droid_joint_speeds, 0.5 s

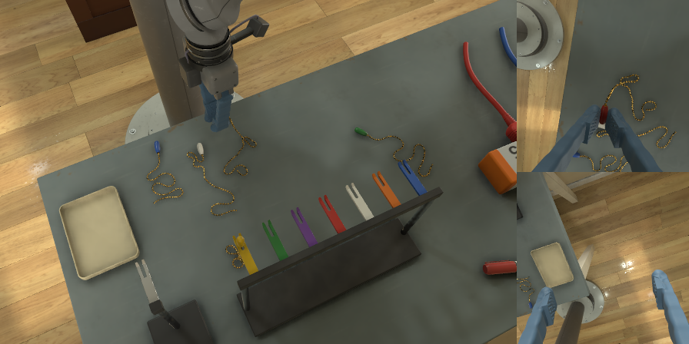R joints 97 7 70 75 32 142 66, 460 -624 287, 0 0 -100, -42 -91 0, 124. L joints 88 -9 -97 72 -120 94 131, 493 -183 61, 5 -6 -100, 98 -20 6, 8. Camera 882 -420 732, -35 30 -89, 66 76 0

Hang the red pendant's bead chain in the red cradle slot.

[0.00, 0.00, 0.00, 0.00, 0.00, 0.00, 0.00, 0.00, 0.07, 0.42, 0.43, 0.51, -0.35, -0.33, 0.79, 0.95]
